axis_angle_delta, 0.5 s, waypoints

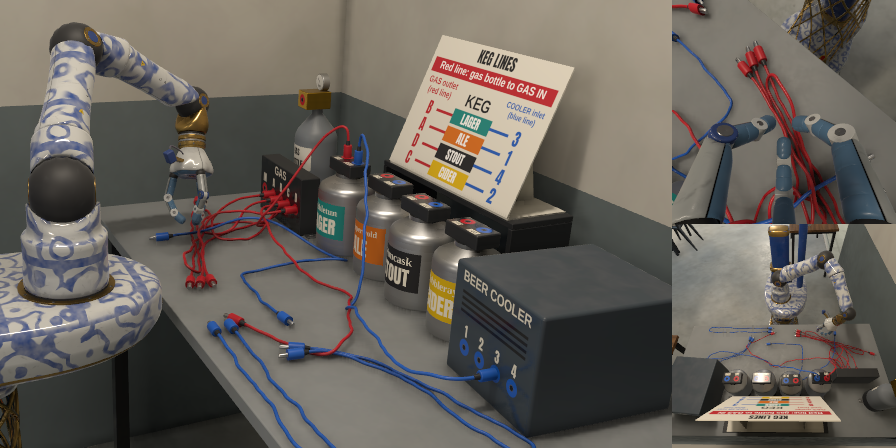R 375 277 855, -16 -44 -88, -22 89 -40, 22, tips 0 -19 147, 16 10 146, -17 9 147. Base. Camera -202 -1406 1478, 46 83 -33, 88 -46 6

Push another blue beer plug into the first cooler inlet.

position: 2.4 1.3 1.4; rotation: 0.05 -0.41 -0.91 31.3; gripper: 2.2; thumb: 0.0 0.0 0.0; index: 0.0 0.0 0.0; middle: 0.0 0.0 0.0
base: 0.0 0.0 0.0
